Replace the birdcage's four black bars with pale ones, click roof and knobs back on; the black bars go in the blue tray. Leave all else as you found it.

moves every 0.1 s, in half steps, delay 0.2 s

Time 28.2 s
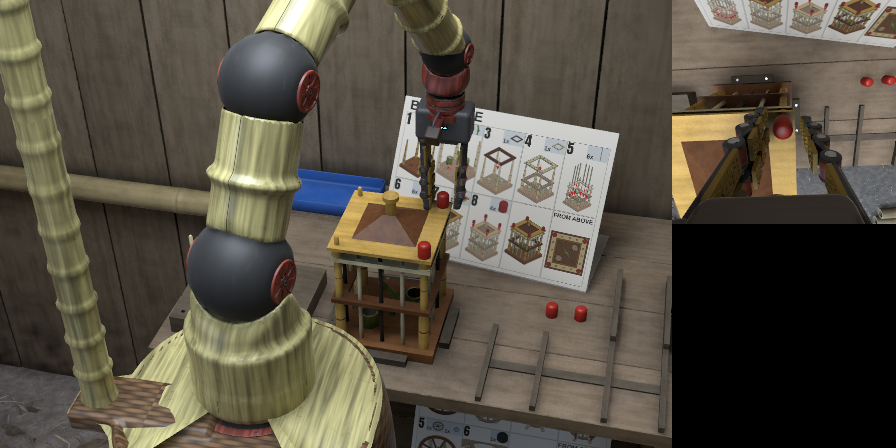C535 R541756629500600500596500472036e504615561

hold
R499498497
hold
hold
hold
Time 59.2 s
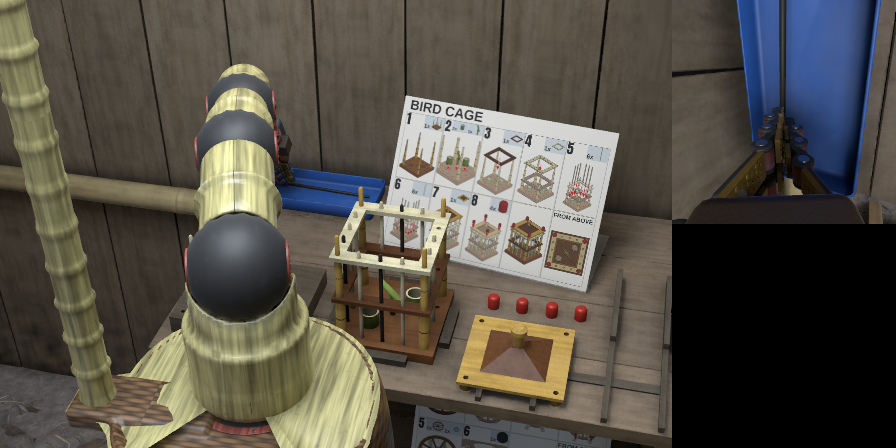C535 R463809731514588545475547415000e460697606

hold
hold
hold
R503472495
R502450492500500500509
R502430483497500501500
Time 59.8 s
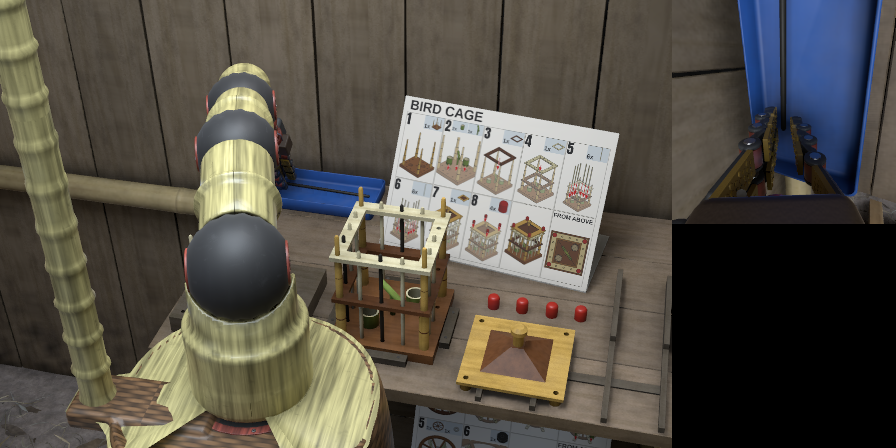C535 R463809731514588545475547415015e460697606

R502432463492500503500
R504428442489500504500
R505434418488500503500
R505438402488500503500
R504444395485500504500
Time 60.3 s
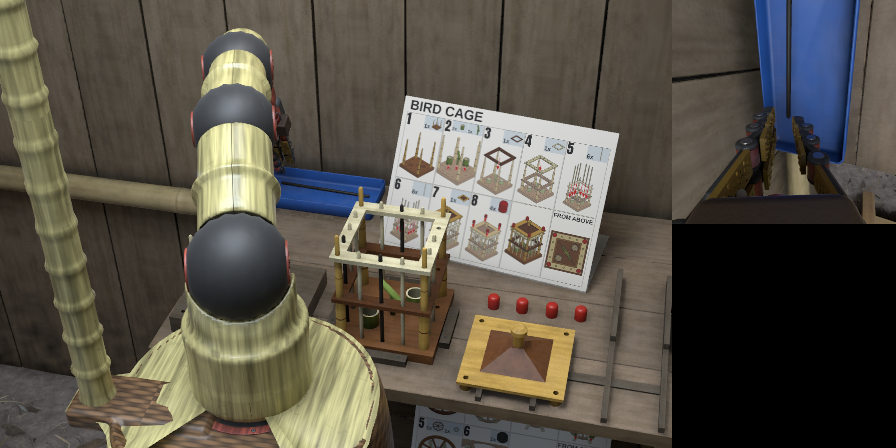C535 R463794724512590542474543414023e461676604

R505450394485500504500
R503454393485502504500
R503456393485500504500
R503456393482500505500
R504456391482500505500
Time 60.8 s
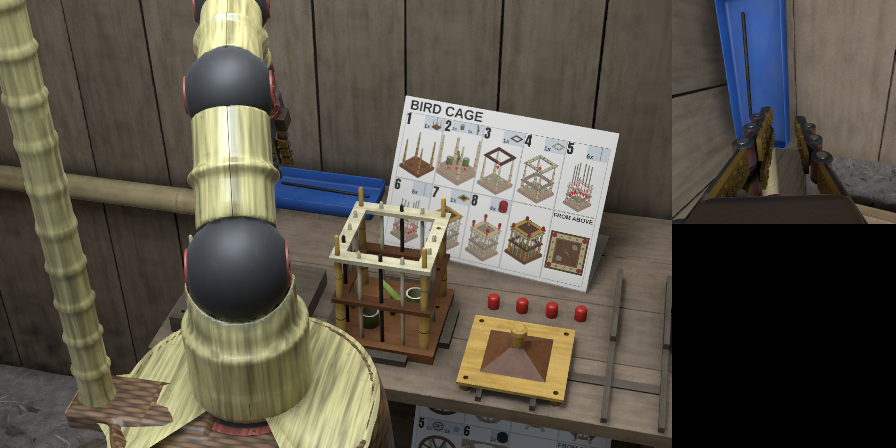C535 R464780698509594532473534410024e462647593

R504454391485500504500
R505454389485500504500
R504454391485500504500
R503456393485500504500
R503456393483500503500
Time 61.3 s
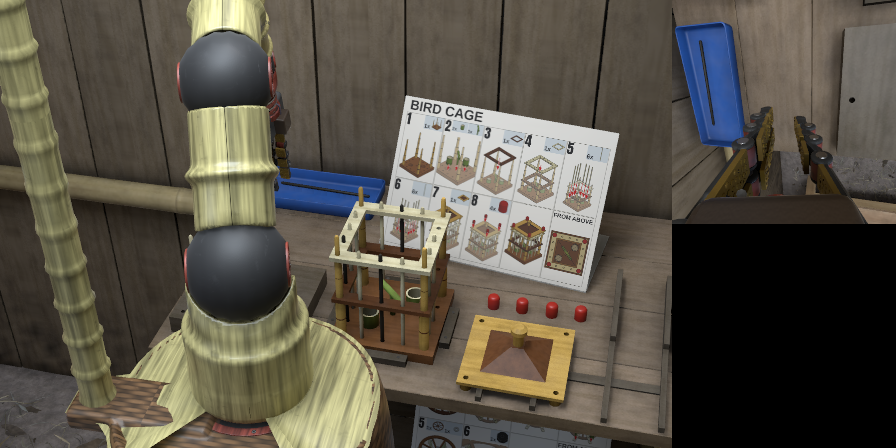C535 R464768669506598521472522406024e464626579

R506456392482500505500
R504458391484500506500
R505466389485500504500
R505476389485500504500
R504488406488500503500
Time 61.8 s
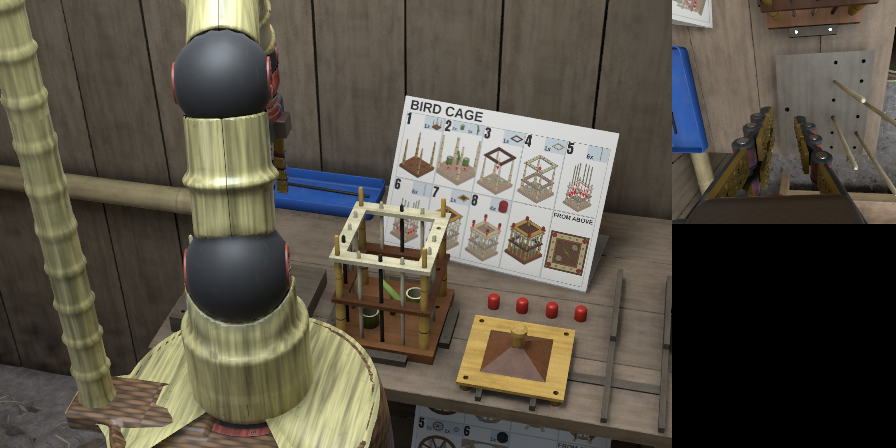C535 R465757641502600509472510405024e466610563

R502496432490500502500
R501498462
Re498498517
R502498496497500501500
hold
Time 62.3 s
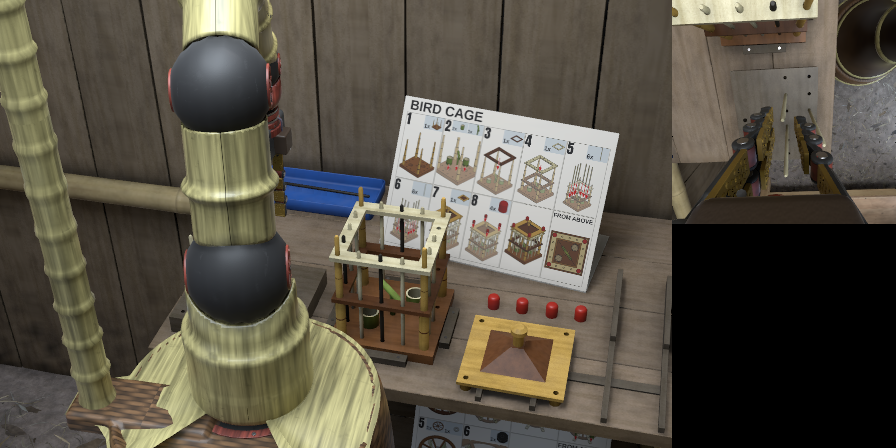C535 R465754621500600501472502404024e467604553

hold
hold
hold
R502496496
R504496497
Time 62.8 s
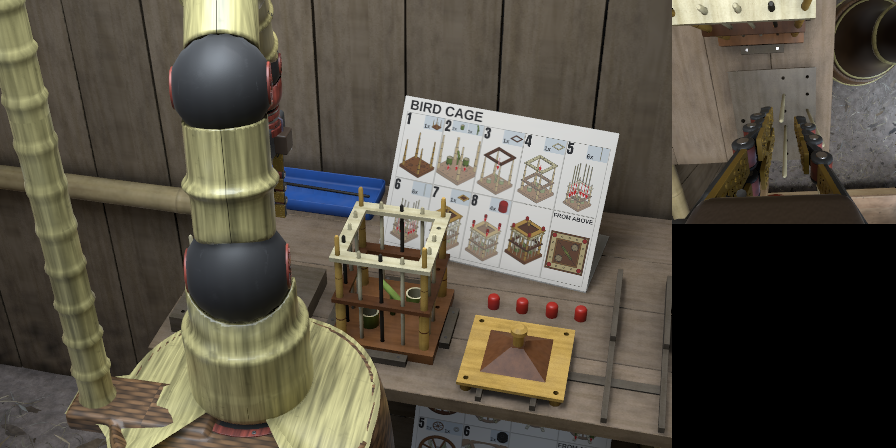C535 R465755620500600500472500404024e467603554

hold
hold
hold
R506510501498500504500
R512526503497500505500
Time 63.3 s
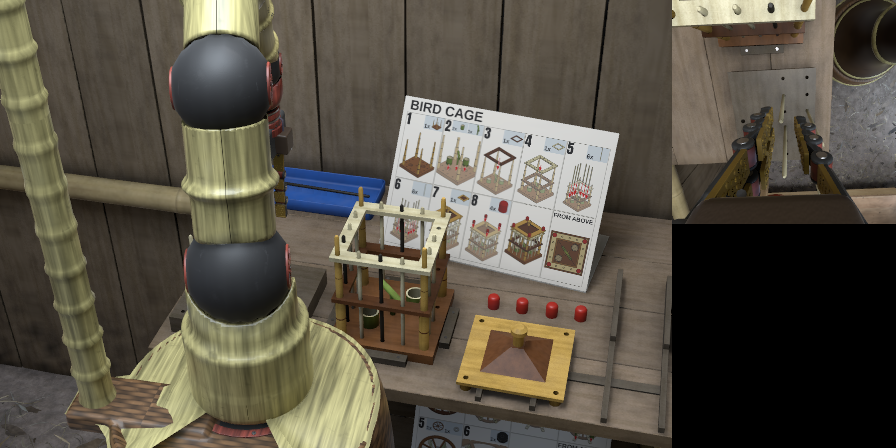C535 R466754620500600500472500404024e467603554

R510532503
R503528499
R499514497
hold
hold
